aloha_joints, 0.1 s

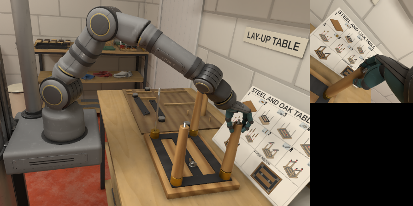R joints 28 27 -2 90 44 25 -56, 583 -213 222, 17 0 -99, 98 -11 17, 20, tips 13 22 104, 20 56 105, 5 54 105. Torso joints 582. Base. Camera 123 -751 571, 29 87 -40, 96 -28 9
[0.483, 0.475, -0.028, 1.567, 0.774, 0.444, -0.980, 0.25, 0.013, 0.022, 0.104, 0.020, 0.056, 0.105, 0.005, 0.054, 0.105, 0.582, 0.000, 0.000, 0.000]

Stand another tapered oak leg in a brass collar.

[0.489, 0.479, -0.020, 1.572, 0.782, 0.435, -0.992, 0.08, 0.013, 0.025, 0.104, 0.020, 0.055, 0.105, 0.005, 0.054, 0.104, 0.582, 0.000, 0.000, 0.000]
